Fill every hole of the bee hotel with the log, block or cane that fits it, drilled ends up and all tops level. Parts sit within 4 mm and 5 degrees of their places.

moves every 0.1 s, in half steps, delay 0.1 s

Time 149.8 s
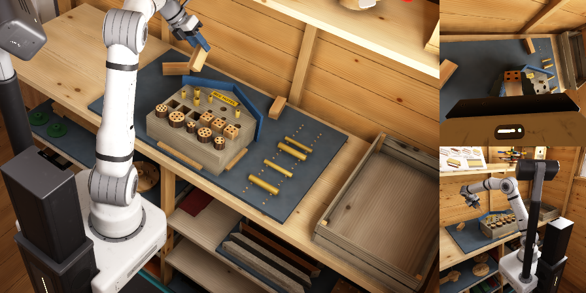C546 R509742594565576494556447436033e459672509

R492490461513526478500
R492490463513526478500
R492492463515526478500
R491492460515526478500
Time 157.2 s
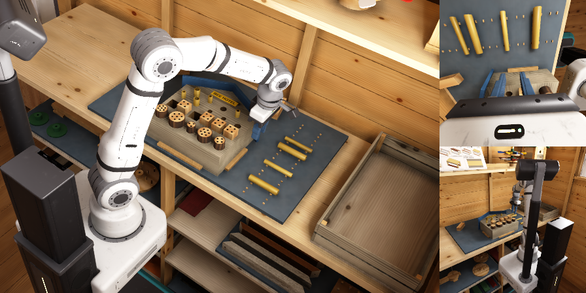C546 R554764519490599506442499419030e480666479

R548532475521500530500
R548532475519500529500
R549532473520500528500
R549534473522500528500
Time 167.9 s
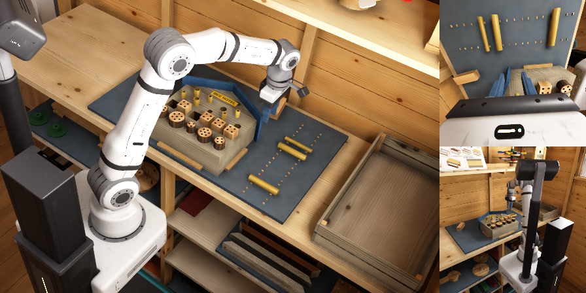C546 R563758533494600503442499418036e489671486

R553538483522500528500
R554540484522500528500
R553538483521500530500
R553540483521500530500
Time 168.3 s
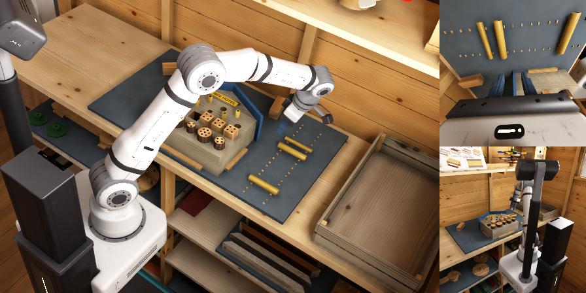C546 R574766530472594519443499418036e508681486

R553540483521500530500
R552540485522500528500
R549540486520500528500
R540540486515500523500
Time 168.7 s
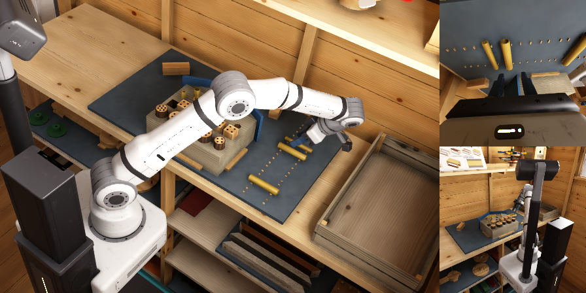C546 R586775526451581533443499418036e528699484

R529540490512500517500
R515526496
hold
R498498499500502500500
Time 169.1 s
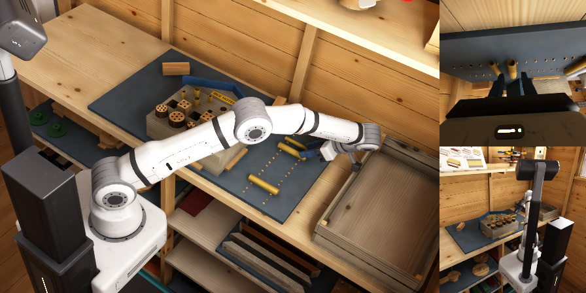C546 R593783524441570540443499418036e539715482

hold
R501502498500500500500
R500510500
R500522500
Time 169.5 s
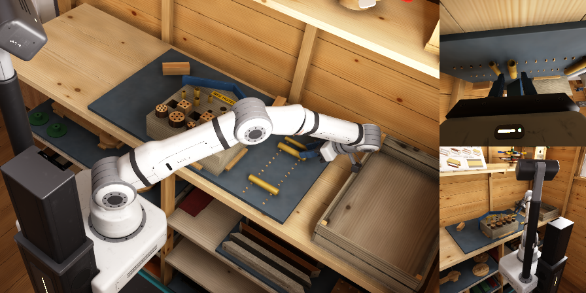C546 R593783524441570540442499418036e539715482

R500528500
R500526500500500500493
R500520500
R500512500
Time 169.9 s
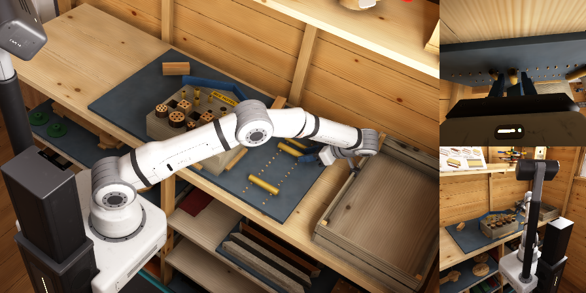C546 R593788524441570540443499418036e540717482

R500506500
hold
R498500499500500500471
hold
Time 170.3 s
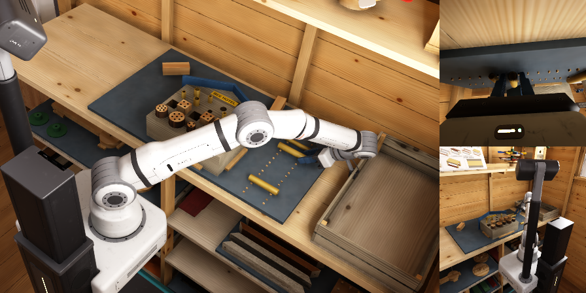C546 R593790524441570540443499418029e541717483

hold
hold
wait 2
R487466498496500494500
R475432497492500489500
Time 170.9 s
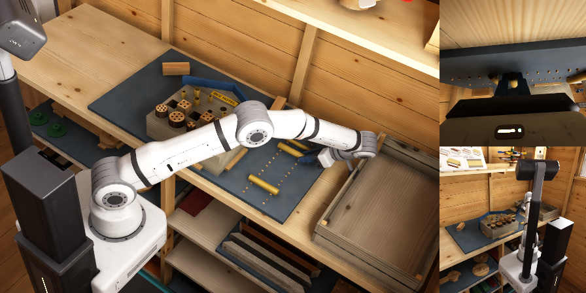C546 R592790524441570540443499418019e541717482

R460410496488500483500
R453410495487500480500
R450406498485500480500
R450406498484500479500
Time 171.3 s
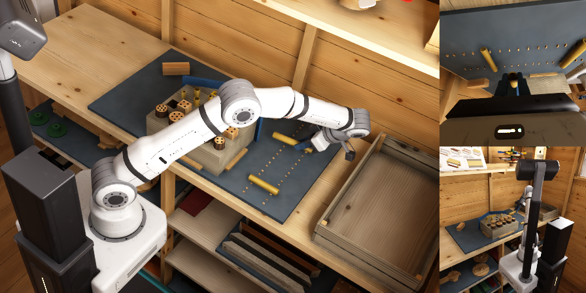C546 R585773523450580535442499418019e527697482

R453414501484500479500
R452424503482500478500
R446444505481500475500
R440462509479498470500
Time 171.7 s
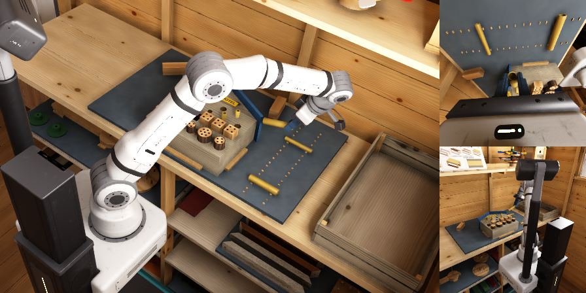C546 R574754523465591524442499419019e508680482

R438474512477498469500
R439478515477500469500
R444480519479500470500
R445480522479500470500
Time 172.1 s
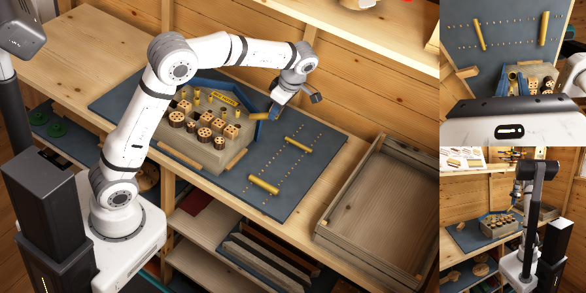C546 R561748526487599508442499418019e487669481

R447480526477500469500
R448478528477500469500
R450476534479500470500
R451476536479500470500
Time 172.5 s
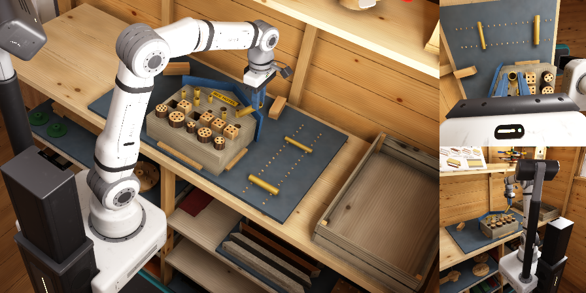C546 R550743531511599491442499418019e471664480

R453480542478500472500
R454484544476500471500
R457488548477500469500
R458494550479500470500
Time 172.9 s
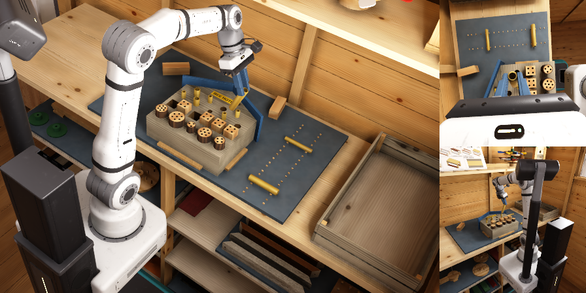C546 R539739540534591475442499418019e465664482

R463506549480500472500
R468522547483500476500
R474534539487500480500
R482538527490500484500
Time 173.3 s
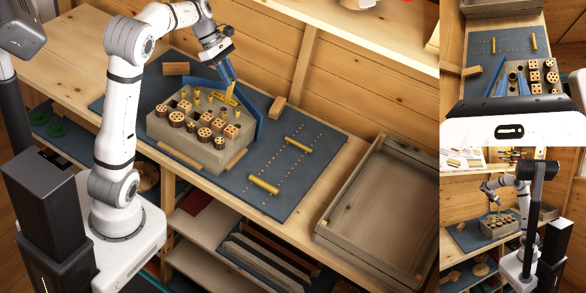C546 R531740551552577462442499418019e464666491

R491526513
R497510505498500499500
hold
R501500498500500500500
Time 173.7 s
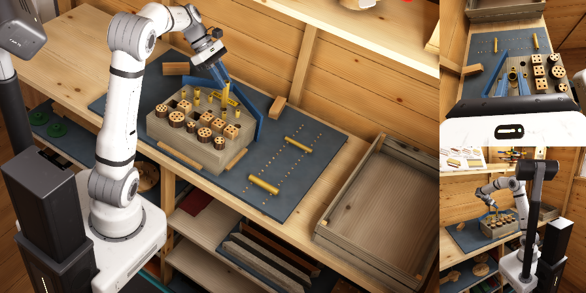C546 R528745555557571459442499418019e464668498

hold
R498508499
R498518499
R500522500
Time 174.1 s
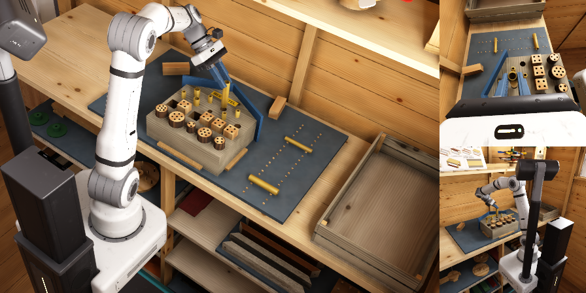C546 R528746555557571459442499418019e465668498

R500518500
hold
hold
R500500500
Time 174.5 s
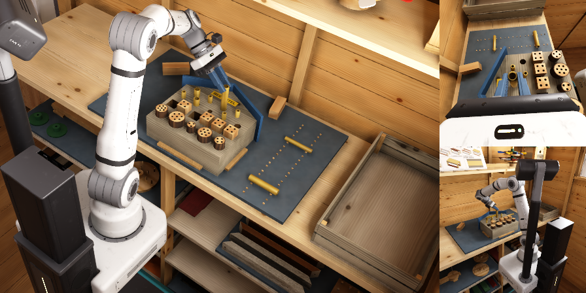C546 R528750555557571459442499418019e465668499

hold
R500504500
R500524500
R500550500
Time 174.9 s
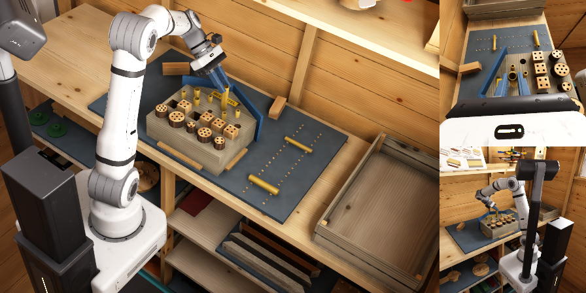C546 R528751555557571459442499418019e465668499

R500566500
R500568500
R500552500500500500500
R500532500
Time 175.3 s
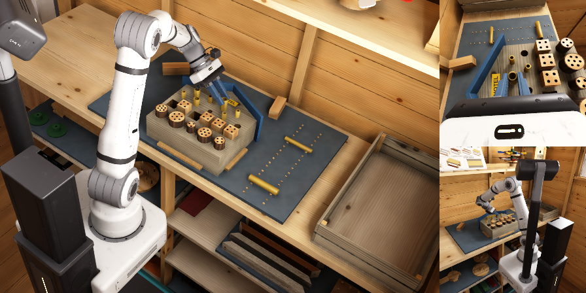C546 R528765555557571459442499418019e467671505

R500514500
R498504499
hold
hold
